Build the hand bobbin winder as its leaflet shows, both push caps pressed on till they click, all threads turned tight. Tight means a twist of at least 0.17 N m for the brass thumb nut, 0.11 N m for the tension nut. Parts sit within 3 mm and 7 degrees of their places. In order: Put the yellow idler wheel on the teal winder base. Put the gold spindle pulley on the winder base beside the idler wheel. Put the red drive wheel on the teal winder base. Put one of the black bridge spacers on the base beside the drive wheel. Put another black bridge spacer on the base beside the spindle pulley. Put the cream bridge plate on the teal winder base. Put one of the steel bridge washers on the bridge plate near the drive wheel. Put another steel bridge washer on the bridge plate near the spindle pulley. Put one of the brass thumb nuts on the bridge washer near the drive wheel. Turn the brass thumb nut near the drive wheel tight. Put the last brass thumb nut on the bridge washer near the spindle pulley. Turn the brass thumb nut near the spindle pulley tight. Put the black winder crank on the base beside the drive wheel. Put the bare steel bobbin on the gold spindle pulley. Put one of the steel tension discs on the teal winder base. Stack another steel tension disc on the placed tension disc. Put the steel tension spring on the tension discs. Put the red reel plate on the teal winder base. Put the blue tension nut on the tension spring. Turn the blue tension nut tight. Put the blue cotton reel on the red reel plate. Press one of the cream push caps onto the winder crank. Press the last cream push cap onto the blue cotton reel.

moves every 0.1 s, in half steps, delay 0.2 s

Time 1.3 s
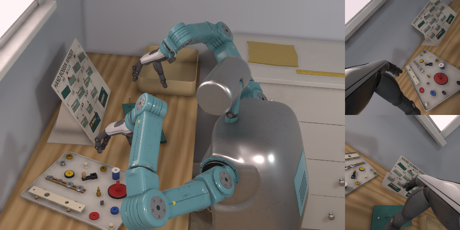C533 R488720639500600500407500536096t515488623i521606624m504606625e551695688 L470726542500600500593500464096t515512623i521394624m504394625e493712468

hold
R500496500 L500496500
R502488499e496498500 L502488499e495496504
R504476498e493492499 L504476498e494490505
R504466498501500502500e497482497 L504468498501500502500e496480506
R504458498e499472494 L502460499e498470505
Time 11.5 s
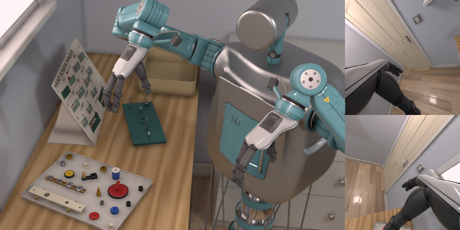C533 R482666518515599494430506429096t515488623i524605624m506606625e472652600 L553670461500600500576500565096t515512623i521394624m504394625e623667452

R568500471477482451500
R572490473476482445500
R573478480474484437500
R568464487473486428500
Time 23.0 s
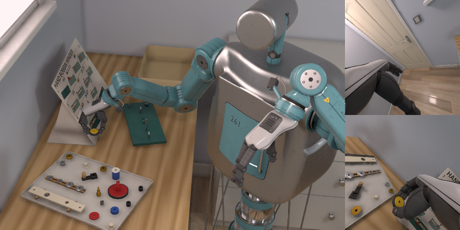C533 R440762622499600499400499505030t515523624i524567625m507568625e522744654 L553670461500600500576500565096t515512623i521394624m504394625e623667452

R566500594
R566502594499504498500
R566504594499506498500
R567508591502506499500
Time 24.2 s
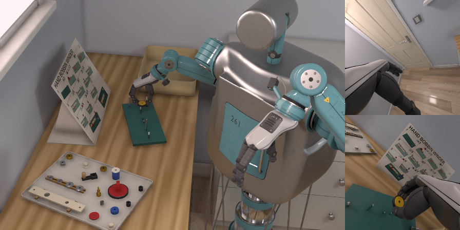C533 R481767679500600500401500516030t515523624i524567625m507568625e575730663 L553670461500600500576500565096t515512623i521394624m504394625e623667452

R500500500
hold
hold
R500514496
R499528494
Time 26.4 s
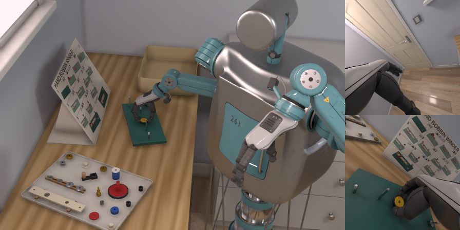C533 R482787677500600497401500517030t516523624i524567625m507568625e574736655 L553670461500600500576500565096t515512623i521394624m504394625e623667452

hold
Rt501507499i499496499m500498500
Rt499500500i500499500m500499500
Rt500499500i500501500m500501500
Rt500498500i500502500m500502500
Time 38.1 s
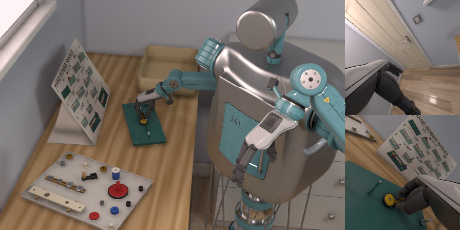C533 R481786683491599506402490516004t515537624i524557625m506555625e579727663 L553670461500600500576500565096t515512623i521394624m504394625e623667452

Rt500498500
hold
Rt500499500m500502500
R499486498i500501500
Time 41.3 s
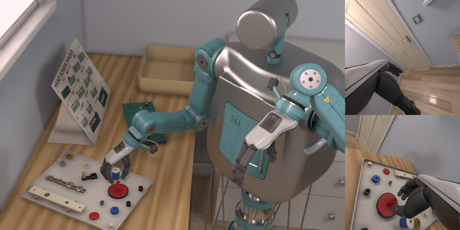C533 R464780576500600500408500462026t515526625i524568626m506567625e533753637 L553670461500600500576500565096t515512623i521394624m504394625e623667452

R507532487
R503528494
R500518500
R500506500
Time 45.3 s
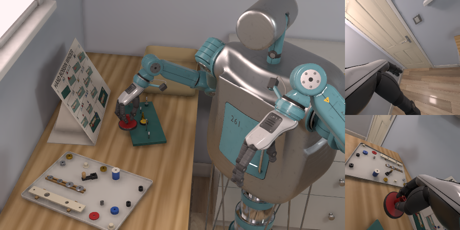C533 R470759638500600500414500448008t515536624i524559626m505559625e553735668 L553670461500600500576500565096t515512623i521394624m504394625e623667452

R546518594502494499500
R541518585502494499500
R530522566
R520524544500496500500
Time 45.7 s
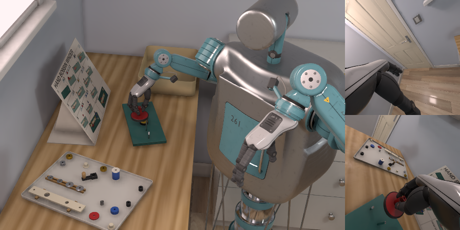C533 R481762660500600500417500444008t515536624i524559626m505559625e568728669 L553670461500600500576500565096t515512623i521394624m504394625e623667452

R511516519
R503504505502500499500
R500500500
R500500500
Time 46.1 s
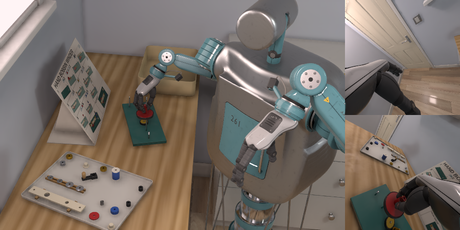C533 R483766666500600500418500443008t515536624i524559626m505559625e570727669 L553670461500600500576500565096t515512623i521394624m504394625e623667452

Rt501523490i497486494
R505504497498496501500
R515514489496492505500
R516516488496490505500
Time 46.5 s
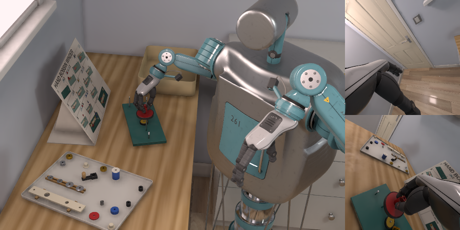C533 R484766666500600500419500442008t514535624i524558625m505559625e570727669 L553670461500600500576500565096t515512623i521394624m504394625e623667452

R509508492
hold
hold
hold
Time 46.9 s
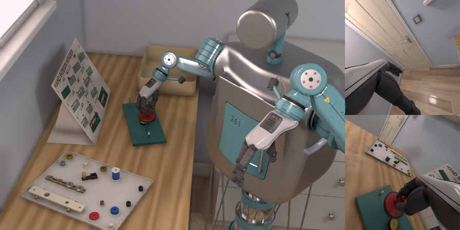C533 R486768664498600498421497438008t514535624i524558625m505559625e572728667 L553670461500600500576500565096t515512623i521394624m504394625e623667452

R497502499500498500500
R496508497
R497514499500498500500
R500518500
R500522500
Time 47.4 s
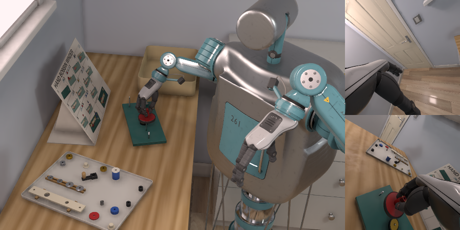C533 R485770664498600498422497437008t514535624i524558625m505559625e572728667 L553670461500600500576500565096t515512623i521394624m504394625e623667452

R500526500
R500526500
R500526500
R500528500e497516486
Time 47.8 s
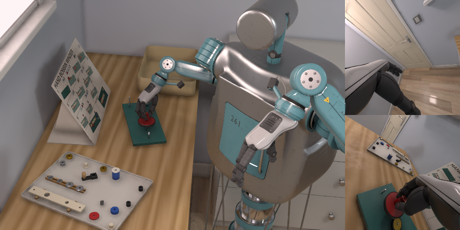C533 R485775664498600498422497437008t514535624i524558625m505559625e572730665 L553670461500600500576500565096t515512623i521394624m504394625e623667452

R500528500
R500528500
R500526500
R500518500
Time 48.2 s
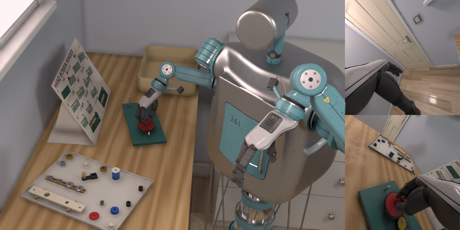C533 R485781664498600498422497437008t514535624i524558625m505559625e571732663 L553670461500600500576500565096t515512623i521394624m504394625e623667452

hold
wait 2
Rt500512496i499493497m500494497
Rt500499500i500499500m500499500
Ri500501500m500501500
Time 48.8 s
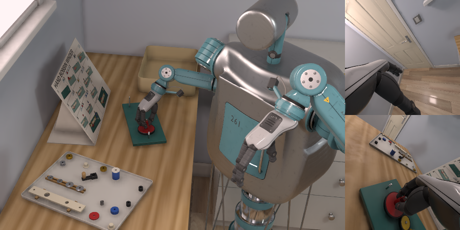C533 R485783664498600498422497437008t514535624i524558625m505559625e571733662 L553670461500600500576500565096t515512623i521394624m504394625e623667452

Rt500499500i500502500m500502500
Rt500499500i499502500m500502500
Rt500498500i500503500m500503500
Rt501494500i499506500m500506500
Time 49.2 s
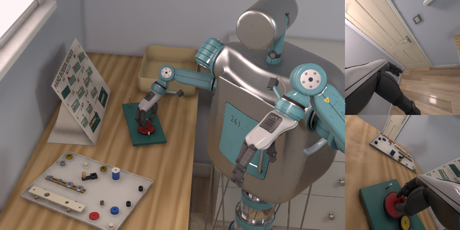C533 R485783664498600498422497437013t514533624i524560626m505560626e571733662 L553670461500600500576500565096t515512623i521394624m504394625e623667452

Rt501495500i500505500m501505500
Ri500503500m501503500
hold
R500488500
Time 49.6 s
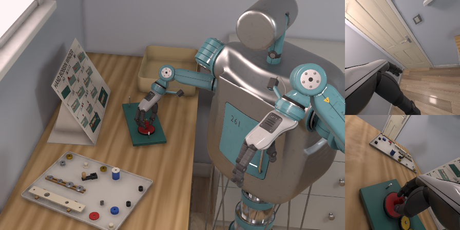C533 R485783664498600498422497437022t515528624i524565625m505565625e571733662 L553670461500600500576500565096t515512623i521394624m504394625e623667452

R500464500
R496444489500498500500
R489436465500496500500
R479446438500494500500
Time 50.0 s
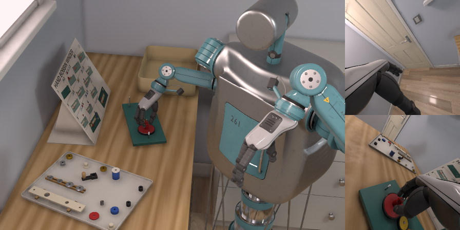C533 R485778664498600498422497437024t515527624i524566625m506566626e571731664 L553670461500600500576500565096t515512623i521394624m504394625e623667452

R473466414500492500500
R468484401500490500500
R465492396500490500500e453518506
R464498394500490500500e445512512
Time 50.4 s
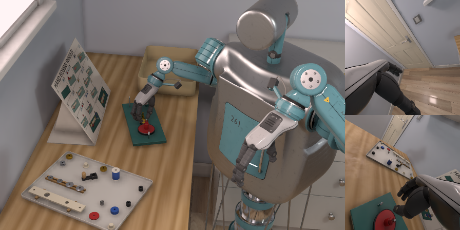C533 R481769650498600498425497434024t515527624i524566625m506566626e566732666 L553670461500600500576500565096t515512623i521394624m504394625e623667452

R467500392500490500500
R478500391499490498500
R493498389499490498500
R507502390500488500500
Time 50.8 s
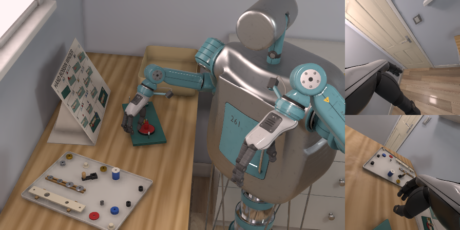C533 R474768630499600499430498429024t515527624i524566625m506566626e557735667 L553669461500600500576500565096t515512623i521394624m504394625e623667452

R520510393500490500500
R525524397500490500500e485534453
R527538400500490500500e495534446
R524546404500490500500e498532444
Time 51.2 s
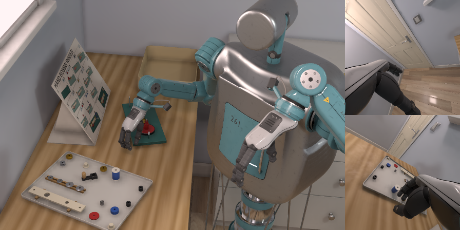C533 R476770604500600499436499423024t515527624i524566625m506566626e547743659 L553670461500600500576500565096t515512623i521394624m504394625e623667452

R524548408500492500500
R519544423500492500500
R515540446e489508485
R508530470e487498505
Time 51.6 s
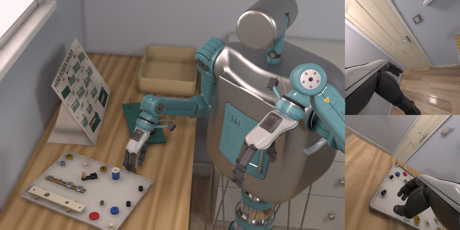C533 R481779584500600500441500419024t515527624i524566625m506566626e547749647 L553670461500600500576500565096t515512623i521394624m504394625e623667452

R503516489499498498500
hold
hold
hold
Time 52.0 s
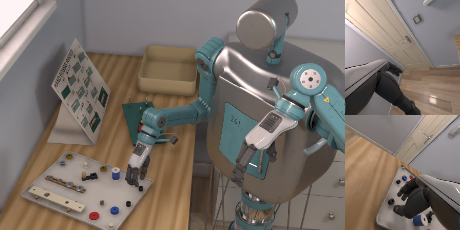C533 R482784579500600500443500418024t515527624i524566625m506566626e545749648 L553669461500600500576500565096t515512623i521394624m504394625e623667452

R509510495498502501500
R516522491
R514530492
R507530496
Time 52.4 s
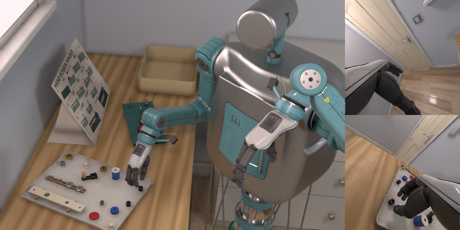C533 R483785578500600500443500418024t515527624i524566625m506566626e546749648 L553670461500600500576500565096t515512623i521394624m504394625e623667452

R502520499
hold
hold
Rt500504500i500497500m500497500
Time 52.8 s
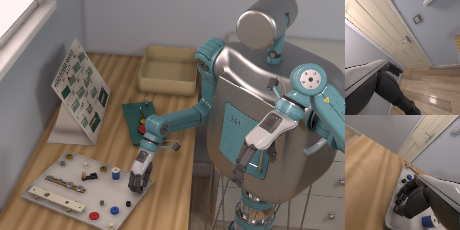C533 R485791577500600500442500418024t515527624i524566625m506566626e549749647 L553670461500600500576500565096t515512623i521394624m504394625e623667452

Rt500506500i500495500m500495500
Ri500495500m500495500
Rt500505500i500494500m500494500
Rt500504500i500494500m500494500
Rt500504500i500494500m500494500
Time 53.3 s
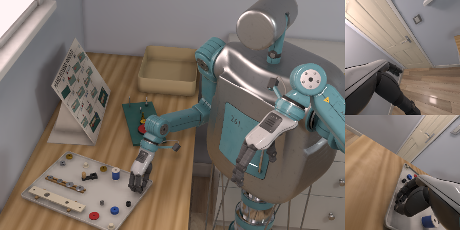C533 R485791577500600500442500418014t515533624i524561626m506561626e549749647 L553670461500600500576500565096t515512623i521394624m504394625e623667452

Rt500501499i500498499m500499499
Rt501506498i499498499m500498498
Rt501510496i499497498m500497497
Rt501511497m500496498
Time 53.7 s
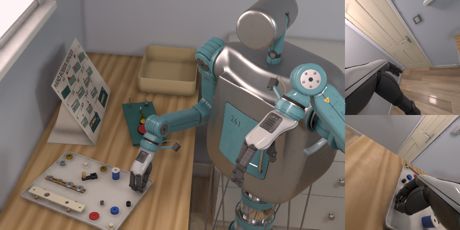C533 R485791577500600500442500418010t515533625i524557626m506558626e549749647 L553670461500600500576500565096t515512623i521394624m504394625e623667452

Ri499496498
Ri499495498m500495498
hold
Ri499495499
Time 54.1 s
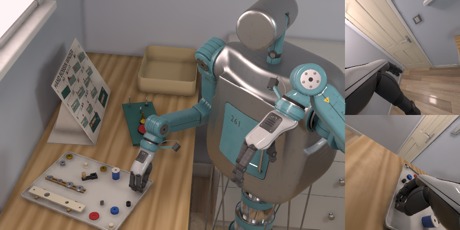C533 R485791577500600500442500418008t515536624i524558625m506558625e549749647 L553670461500600500576500565096t515512623i521394624m504394625e623667452

hold
hold
R500490500
R499478503
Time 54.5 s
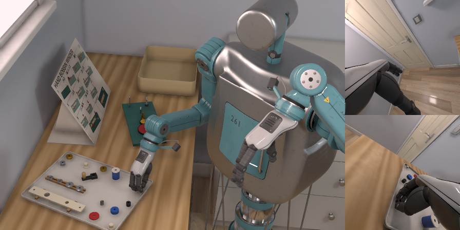C533 R485791577500600500442500418008t515535624i524558625m506558625e549749647 L553670461500600500576500565096t515512623i521394624m504394625e623667452

R495468516500504500500
R491462533500506500500
R485452554500510500500
R479444569500514500500
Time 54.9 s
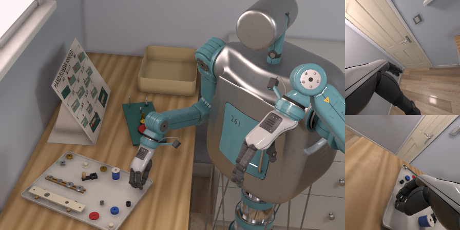C533 R484787579500600499441499419008t515535624i524558626m506558625e548749648 L553670461500600500576500565096t515512623i521394624m504394625e623667452

R475440578500516500500e501478538
R475444583502516499500e501476538
R475458590502518499500e508474539
R473472595500518500500e517472539
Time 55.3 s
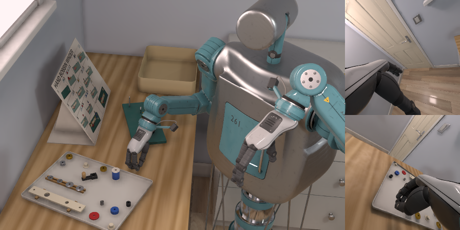C533 R480774594500600499433499426008t515535624i524558626m506558625e548743658 L553670461500600500576500565096t515512623i521394624m504394625e623667452

R481488600500520500500
R493498602502520499500
R512502603502520499500
R527504602501520502500
